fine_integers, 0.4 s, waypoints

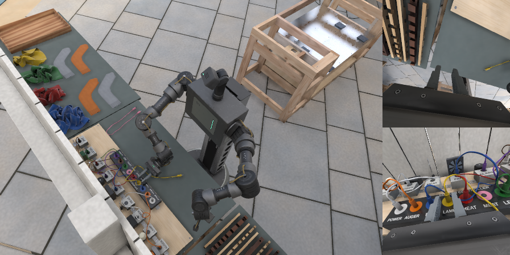R 595 -10 82, 96 4 -29, 6 -100 3, 27. L 465 430 242, -34 -6 -94, 17 -99 0, 27. Base. Camera 923 640 1745, -41 -38 -83, -77 63 9
59535,-996,8227,-25150,-985,-18652,2734,46532,43037,24231,30500,2625,-5394,2749,0,0,0

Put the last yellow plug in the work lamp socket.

59356,-1171,15148,-26749,-7182,-17119,2734,46515,42984,24253,30514,2627,-5386,2749,2,-1,0
